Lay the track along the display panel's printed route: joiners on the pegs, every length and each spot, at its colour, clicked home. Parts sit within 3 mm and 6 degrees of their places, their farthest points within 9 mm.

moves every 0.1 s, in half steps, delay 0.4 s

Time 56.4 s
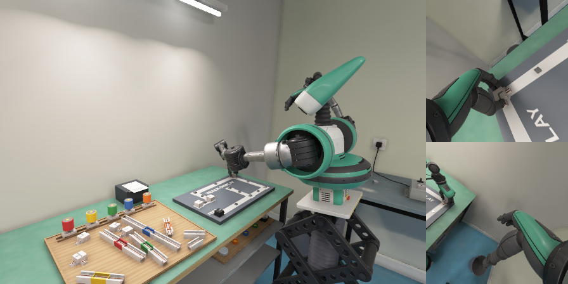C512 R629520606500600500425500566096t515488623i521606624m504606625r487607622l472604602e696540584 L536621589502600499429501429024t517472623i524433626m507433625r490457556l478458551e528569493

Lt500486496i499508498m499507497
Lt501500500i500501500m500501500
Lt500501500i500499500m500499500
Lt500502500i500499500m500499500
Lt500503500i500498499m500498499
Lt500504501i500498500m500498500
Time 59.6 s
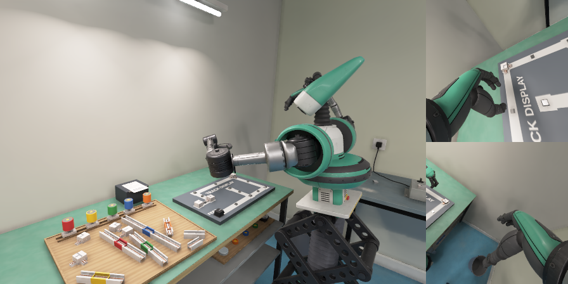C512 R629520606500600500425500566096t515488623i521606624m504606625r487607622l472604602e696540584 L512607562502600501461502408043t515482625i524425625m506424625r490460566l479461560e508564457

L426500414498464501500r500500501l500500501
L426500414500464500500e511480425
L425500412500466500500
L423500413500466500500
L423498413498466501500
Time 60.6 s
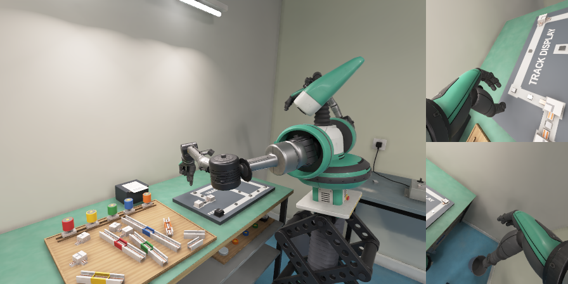C512 R629520606500600500425500566096t515488623i521606624m504606625r487607622l472604602e696540584 L474607518501600502521502402038t515479624i524427625m506427625r490460566l479461560e511558417

L423498413498466501500
L423500413498464501500
L424500415498464501500
L423500413498464501500
L423498413499466503500e504490494
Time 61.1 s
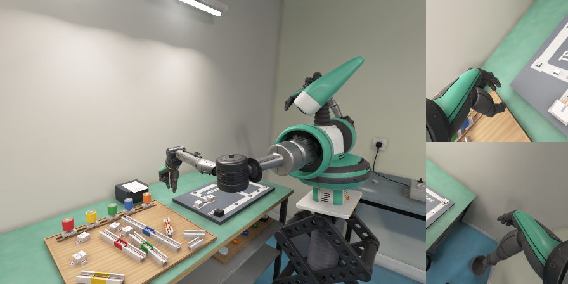C512 R629520606500600500425500566096t515488623i521606624m504606625r487607622l472604602e696540584 L454607496501600502550502413038t515480624i524427625m506427625r490460566l479461560e515555407

L423500413499466503500
L424498415501466502500
L424502415500464500500
L428504420498466501500
L437508429498472501500
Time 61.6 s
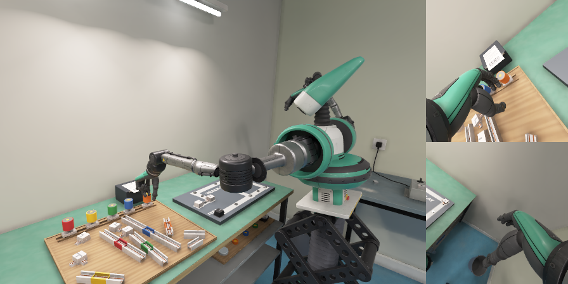C512 R629520606500600500425500566096t515488623i521606624m504606625r487607622l472604602e696540584 L435607475500600502574501433038t515480624i524427625m506427625r490460566l479461560e517553404

L449516443498478501500
L462524458499482503500
L476528474499488503500
L487526486498494501500
L495522493
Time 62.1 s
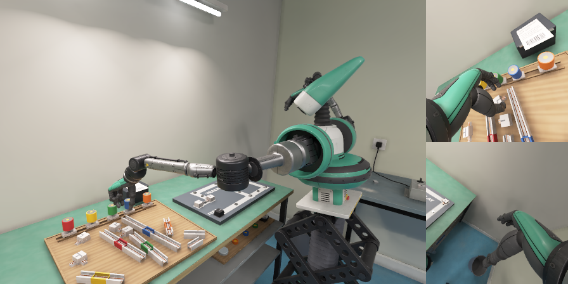C512 R629520606500600500425500566096t515488623i521606624m504606625r487607622l472604602e696540584 L416608454500600502590501457038t515480624i524427625m506427625r490460566l479461560e515554408

L499514498
L500508500
hold
hold
hold
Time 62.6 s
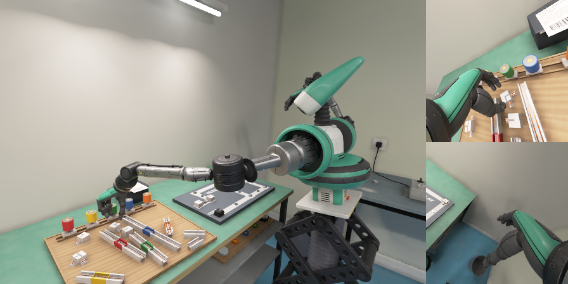C512 R629520606500600500425500566096t515488623i521606624m504606625r487607622l472604602e696540584 L410614447500600501594501465038t515480624i524427625m506427625r490460566l479461560e513557412

L500504500
L498510501
L498520501
L498526501
L500532500
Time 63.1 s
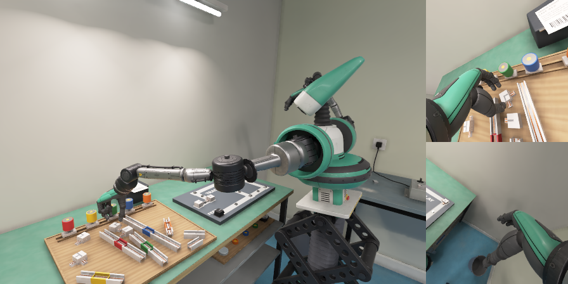C512 R629520606500600500425500566096t515488623i521606624m504606625r487607622l472604602e696540584 L410615447499600501594501465038t515480624i524427625m506427625r490460566l479461560e513557413

L498530501501500502500
L500524500
L500514500
L500506500
hold
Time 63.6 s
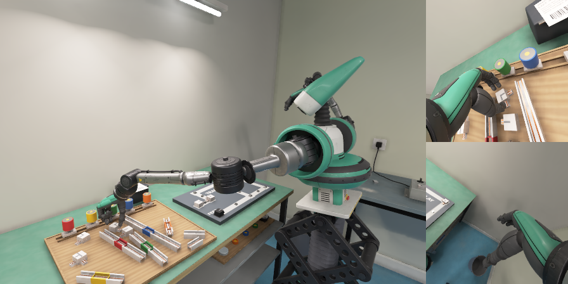C512 R629520606500600500425500566096t515488623i521606624m504606625r487607622l472604602e696540584 L410621447499600501594501465038t515480624i524427625m506427625r490460566l479461560e512559414

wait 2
Lt500494500i500505500m500505500
hold
Li500505500m500505500
Lt500495500i500505500m500505500
L500504500t500495500i500501500m500501500
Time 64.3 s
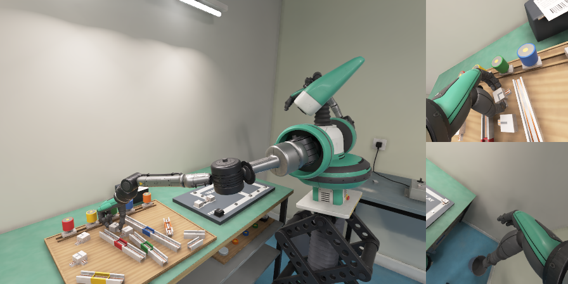C512 R629520606500600500425500566096t515488623i521606624m504606625r487607622l472604602e696540584 L410624447499600501594502465038t515480624i524427625m506427625r490460566l479461560e512561415

Lt500499500i500501500m500501500
Lt501487496i499507498m500506497r500500498l500500499
Lt503475492i498514496m500513495r500500497l501500497
Lt504466486i497519493m499518492r500500497
Lm499517493r500500497l501499497
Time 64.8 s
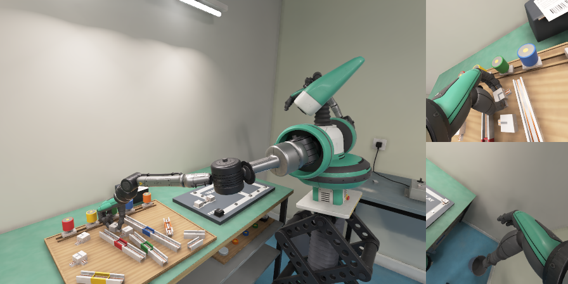C512 R629520606500600500425500566096t515488623i521606624m504606625r487607622l472604602e696540584 L410623447499600501594502465027t515474625i524432626m506432626r490460566l479461560e512561415

Lm499517493r500500497l501500497
Li498518494r500500497
Lr500500497l500500498
Lt503470488i498517495m500516494r500500497l500500498
Lt503472489i498516495m500515494l500500498
L500502500t502474491i499515496m500514495r500499498l500499498
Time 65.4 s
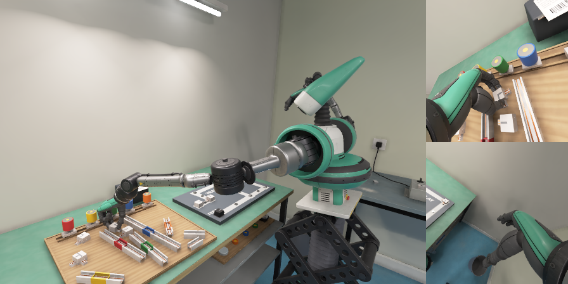C512 R629520606500600500425500566096t515488623i521606624m504606625r487607622l472604602e696540584 L410624447499600501594501465023t515472624i523434625m505434625r490460561l479461555e512561415

L500498500t502475492i499514496m500513495
L500494500t502476492m500512495
L503484501500502500500t502477492i498513496r499499499l500499499
L505472502500504500500t502478493i498512497m500511496
L515460509500510500500t502479493r499499499l500499499
L528454519500518500500t502478493i498512496r500498499
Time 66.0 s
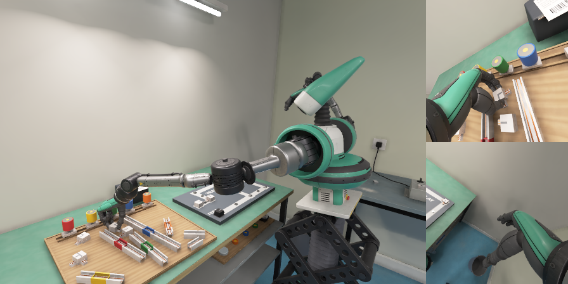C512 R629520606500600500425500566096t515488623i521606624m504606625r487607622l472604602e696540584 L410624447499600501594502465024t515472624i524434626m506434625r491459558l479460552e512561415

L548456530500528500500
L564464538502538499500
L579476547501546497500
L588486553501554497500t502476492i499513496m499512495
L593494560500558500500t503475491
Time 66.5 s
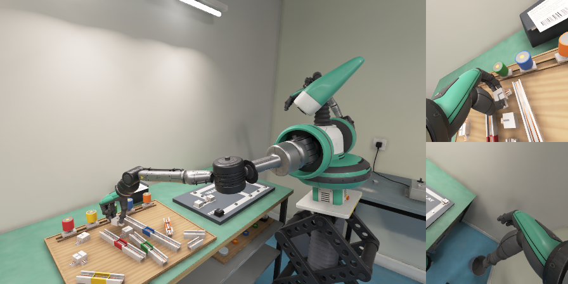C512 R629520606500600500425500566096t515488623i521606624m504606625r487607622l472604602e696540584 L412616449499600501591502459024t515473624i524434626m506434625r490458556l478458551e514558411

L596498561502560499500
L599498562501560497500
L598500560501560497500t503474491m500513495
L598500560501558497500
L596500561501558497500
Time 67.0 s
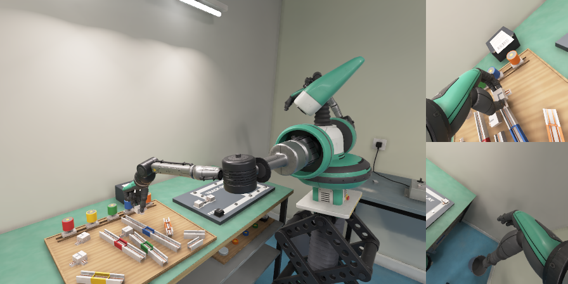C512 R629520606500600500425500566096t515488623i521606624m504606625r487607622l472604602e696540584 L432611461499600501567502426024t515473624i524434625m506434625r490457556l478458551e520553400

L597500563499560498500
L597500563499560498500
L597500563501560497500e486506517
L599500562501560497500t503475491m500512495
L596498561502560499500
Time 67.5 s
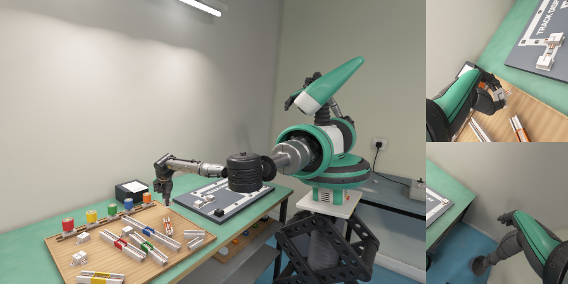C512 R629520606500600500425500566096t515488623i521606624m504606625r487607622l472604602e696540584 L457610476499600501523501403024t515473624i524434625m506434625r490457556l478458551e522551397

L598502560499558498500
L596500561499558498500
L597498563499558498500
L597498563499558498500
L598498560499558498500e471522565
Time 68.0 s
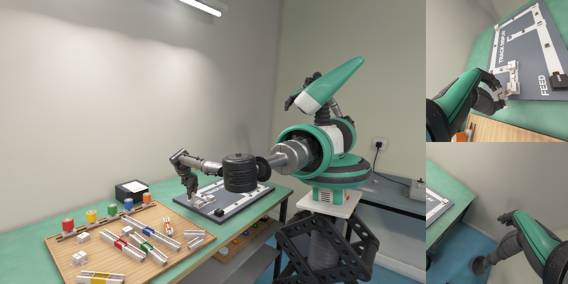C512 R629520606500600500425500566096t515488623i521606624m504606625r487607622l472604602e696540584 L481610492500600501471501404024t515473624i524434625m507434625r490457556l478458551e519553401

L596500561500558500500
L596498561500558500500
L598498560499558498500
L598498560499558498500
L596500561499558498500e489520605
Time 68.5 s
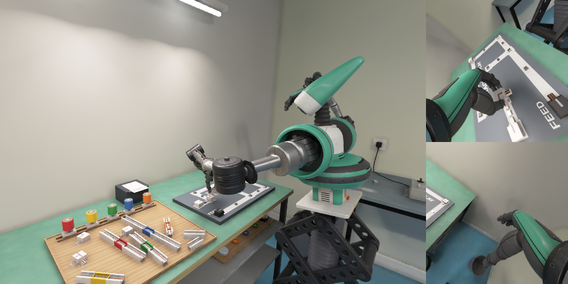C512 R629520606500600500425500566096t515488623i521606624m504606625r487607622l472604602e696540584 L506610507500600500428500431024t515473624i524434625m507434625r490457556l478458551e512559414

L596500561500558500500e496514611
L598498560502558499500e504512616
L598498560502558499500e515512620
L598500560500556500500e525508624
L598500560500556500500e538504628
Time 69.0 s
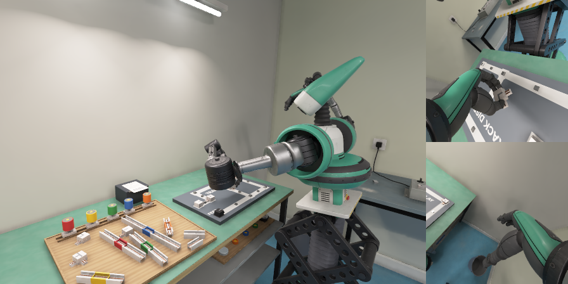C512 R629520606500600500425500566096t515488623i521606624m504606625r487607622l472604602e696540584 L530610522500600499403500475024t515473624i524434625m507434625r490457556l478458551e507566437

L597502558500558500500e549502625
L594506557500556500500e560500620
L586514552500550500500e565500605
L575522544500544500500e564500588
L557522532500534500500
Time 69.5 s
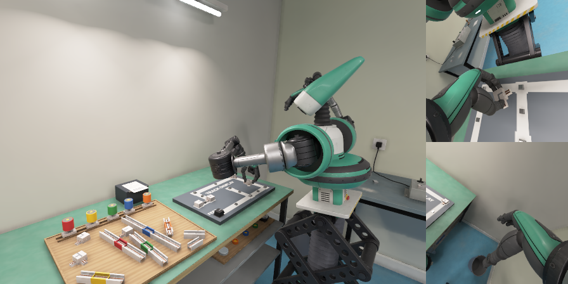C512 R629520606500600500425500566096t515488623i521606624m504606625r487607622l472604602e696540584 L555610537500600499403500525024t515473624i524434625m507434625r490457556l478458551e512568468

L540522522502524499500
L521518513502512499500t504475492
L509512507500506500500
L503504501500502500500
hold
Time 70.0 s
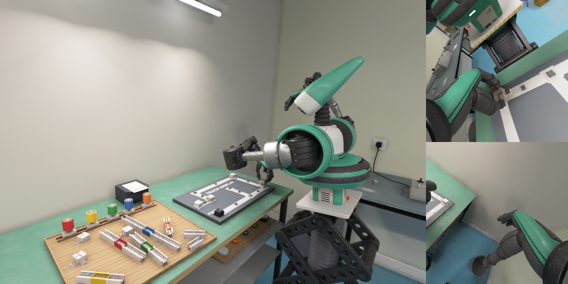C512 R629520606500600500425500566096t515488623i521606624m504606625r487607622l472604602e696540584 L576614549499600498422501563024t515473624i524434625m507434625r490457556l478458551e527568493

hold
hold
L499506498505498496500
L499512498508494492500
L499516498506496493500
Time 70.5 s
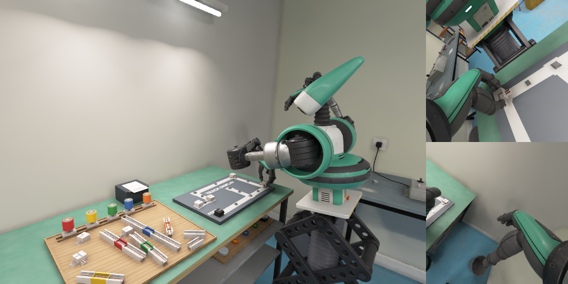C512 R629520606500600500425500566096t515488623i521606624m504606625r487607622l472604602e696540584 L579617551500600499426501568024t516473624i524434625m507434625r490457556l478458551e531569496

L499514498
L500516500
L500516500t503476492i498512496m499511496
L500520500
L499524498
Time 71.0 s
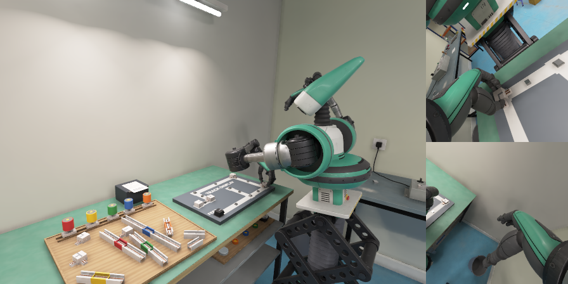C512 R629520606500600500425500566096t515488623i521606624m504606625r487607622l472604602e696540584 L579619551503600502425501566024t516473624i524434625m507434625r490457556l478458551e529571494

L499534498t502474491i498514496m499513495
L499540498t502472490i497515496m499514495
L499542498t502469489i497516495m499515494
L499538498t503467487i497517494m499516493
L499526498i498518494
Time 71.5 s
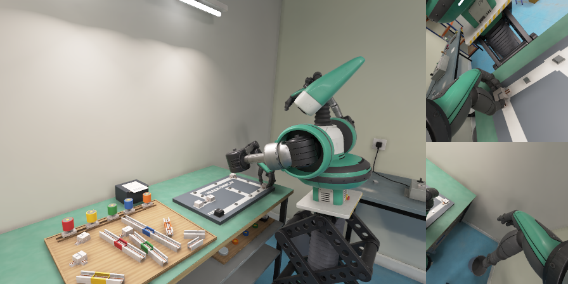C512 R629520606500600500425500566096t515488623i521606624m504606625r487607622l472604602e696540584 L579621551503600503425500566024t516473624i524434625m507434625r490457556l478458551e530572494

L497512499
L497510499t503466486
Lt503467487i497517495
L499510498t503469488i497516495m499515494
Lt502470489m499514494
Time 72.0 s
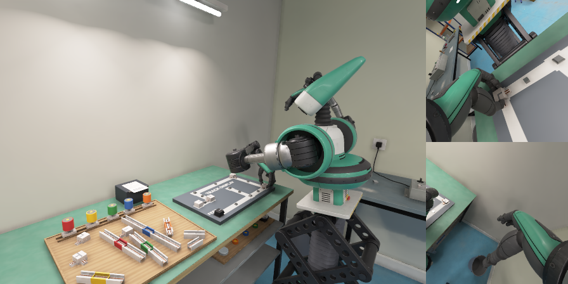C512 R629520606500600500425500566096t515488623i521606624m504606625r487607622l472604602e696540584 L579622551502600504425498566023t516473624i524435625m507434625r490457556l478458551e530572493

Lt502472490i498514495m499513495
Lt501485496i499507498m500507498
Lt501500500i500501500m500501500
Lt500501500i500499500m500499500
Lt500501500i500498500m500499500
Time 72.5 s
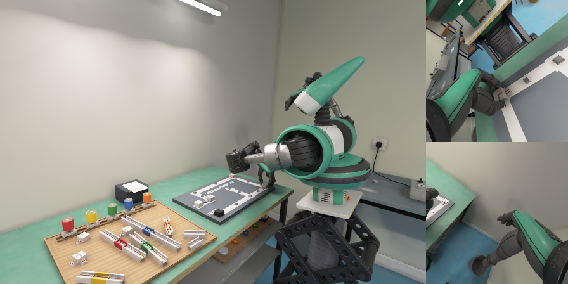C512 R629520606500600500425500566096t515488623i521606624m504606625r487607622l472604602e696540584 L579621551503600503425500566023t516473624i524434625m506434625r490457556l478458551e530572493

Lt500502500i500498500m500498500
Lt500503500i500497500m500497500
Lt500507501i500495500m500494500r500501504l500501503
Lt499508501m500496500
Lt499508502r500502507l501502506
Lt499507502
L498508501t499507502r500499503l500500503
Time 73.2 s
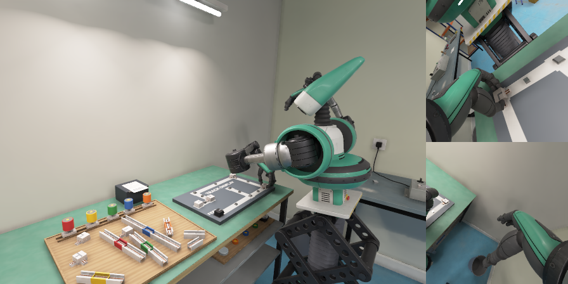C512 R629520606500600500425500566096t515488623i521606624m504606625r487607622l472604602e696540584 L579622551503600503425500566029t516475623i524431625m507431625r490457556l478458551e530572493

L498508501r500500502l500500502
L498504501r500500502l500500502
L498502501t498504501r500501502
L498498501
L498494501
L497486499499498498500t500499499
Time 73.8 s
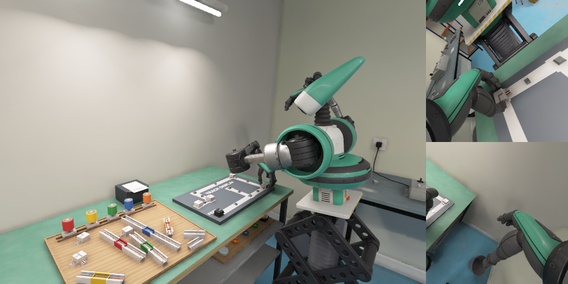C512 R629520606500600500425500566096t515488623i521606624m504606625r487607622l472604602e696540584 L579621551503600503425500566038t516481625i524427625m507427625r490459564l478460558e530572493

L497476499t501497499e493486499
L491470493500494500500t501496499e484484489
L479466483500488500500e473486477
L461468471500478500500e459492455
L446476460499468498500e447498433
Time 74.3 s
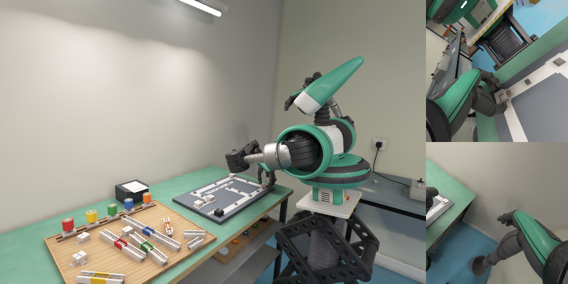C512 R629520606500600500425500566096t515488623i521606624m504606625r487607622l472604602e696540584 L579619551503600502424501565041t514483625i524427625m507427625r490459566l478461559e529572493

L430486449499458498500e440502412
L419494439497452499500
L411496434498448501500
L408500433498446501500
L408500433498444501500
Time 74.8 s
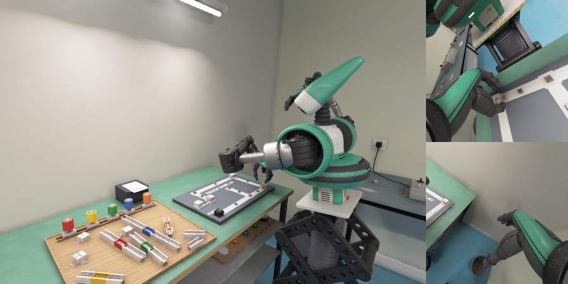C512 R629520606500600500425500566096t515488623i521606624m504606625r487607622l472604602e696540584 L570612545503600503414501551038t515480624i524427625m507427625r490459566l478461559e521569485

L408500433499444498500e479484370
L407500431499444498500t500499500i500501500m500501500
L407500431497444499500
L408500433498444501500
L408500433498446501500
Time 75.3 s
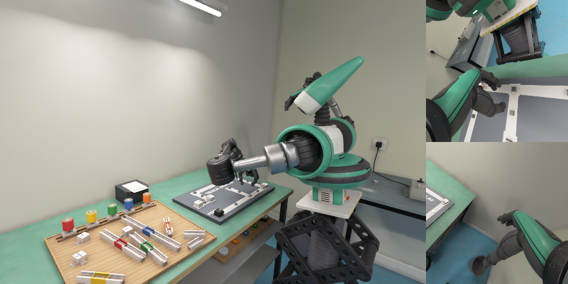C512 R629520606500600500425500566096t515488623i521606624m504606625r487607622l472604602e696540584 L547612529502600503400501506038t515480624i524427625m507427625r490459566l478461559e509570454

L408500433498446501500
L408500433498444501500
L406500434500444500500
L406500434500444500500
L406500434500446500500
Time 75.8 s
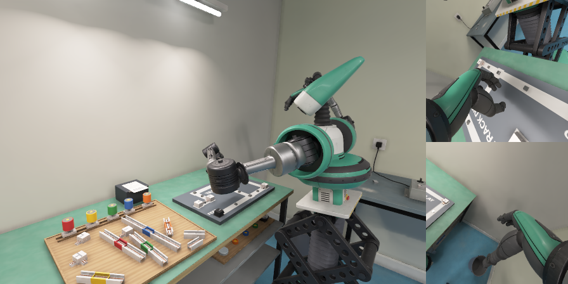C512 R629520606500600500425500566096t515488623i521606624m504606625r487607622l472604602e696540584 L523612511501600503409502459036t515479624i524428625m507428625r490459566l478461559e510564424

L406500434498446501500
L406500434497444499500
L406500434497444499500
L406500434500444500500
L408500433499446503500
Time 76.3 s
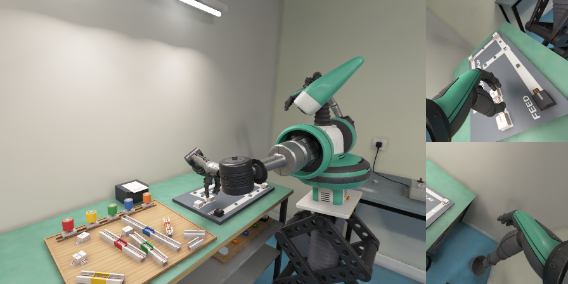C512 R629520606500600500425500566096t515488623i521606624m504606625r487607622l472604602e696540584 L499612495500600503439502421036t515479624i524428625m507428625r490459566l478461559e518556403

L408500433498444501500
L406500434498444501500
L404500435500444500500
L406500434500446500500
L406500434498446501500
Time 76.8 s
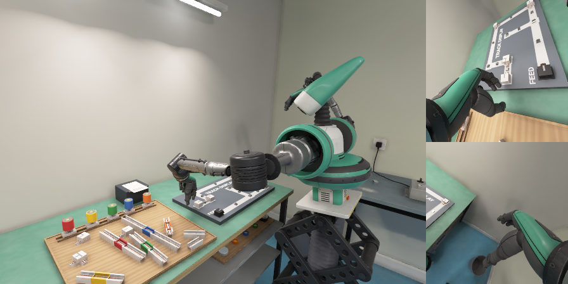C512 R629520606500600500425500566096t515488623i521606624m504606625r487607622l472604602e696540584 L476612478500600502483502401036t515479624i524428625m507428625r490459566l478461559e524549394

L406500434498444501500
L407500436498444501500
L407500436499444503500
L411500440499448503500
L421504447498454501500
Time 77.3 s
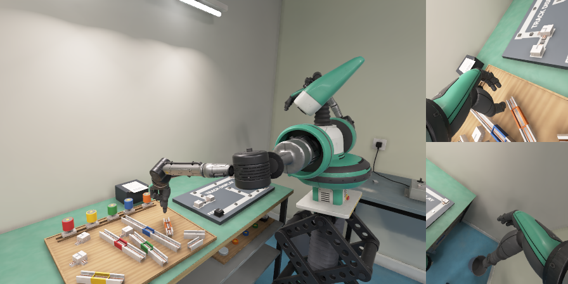C512 R629520606500600500425500566096t515488623i521606624m504606625r487607622l472604602e696540584 L451612461500600501532501405036t515479624i524428625m507428625r490459566l478461559e526547393

L436508458498464501500
L452514469498472501500
L470516480501482502500
L484512489501490502500
L494508496
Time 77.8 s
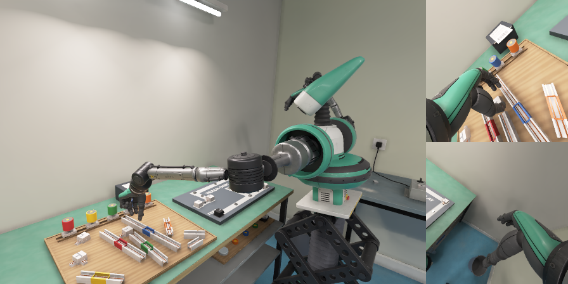C512 R629520606500600500425500566096t515488623i521606624m504606625r487607622l472604602e696540584 L429612446500600501570501428036t515479624i524428625m507428625r490459566l478461559e522551396

hold
hold
hold
L500504500
L500510500
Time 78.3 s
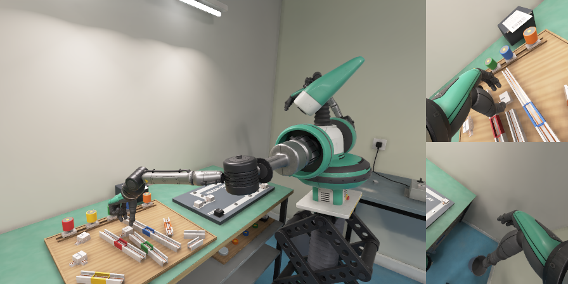C512 R629520606500600500425500566096t515488623i521606624m504606625r487607622l472604602e696540584 L424615442499600501578502437036t515479624i524428625m507428625r490459566l478461559e520554399

L500520500
L499528498497500499500
L499532498
L500532500
L500524500
L501516502
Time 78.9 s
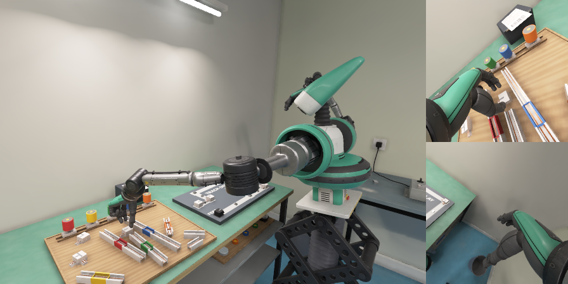C512 R629520606500600500425500566096t515488623i521606624m504606625r487607622l472604602e696540584 L423617442499600501578501437036t515479624i524428625m507428625r490459566l478461559e520554400

hold
hold
hold
Lt500495500i500505500m500505500
hold
